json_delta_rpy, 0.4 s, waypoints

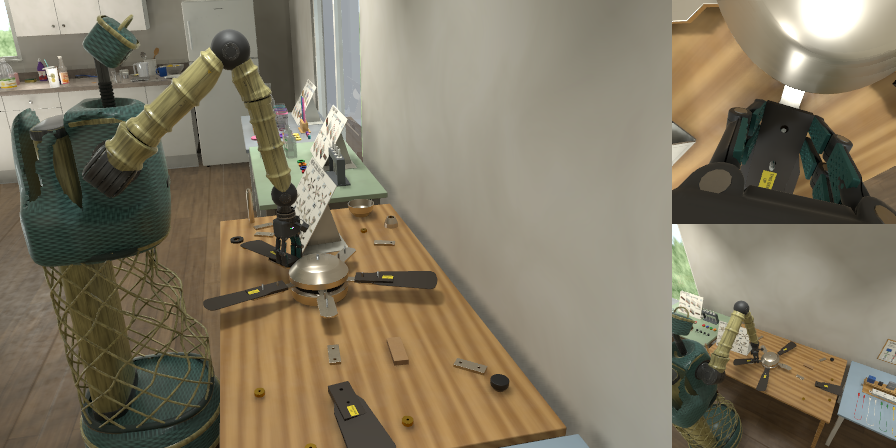R 594 -192 848, 0 1 -100, -80 -60 -1, 53. Base. Camera 534 -1983 1708, 12 92 -39, 99 -14 -4

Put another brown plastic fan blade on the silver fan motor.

{"arm": {"position": {"x": -0.5, "y": 0.4, "z": -9.9}, "rotation": {"roll": 0.1, "pitch": 0.1, "yaw": 0.0}, "grip": 0.38}}
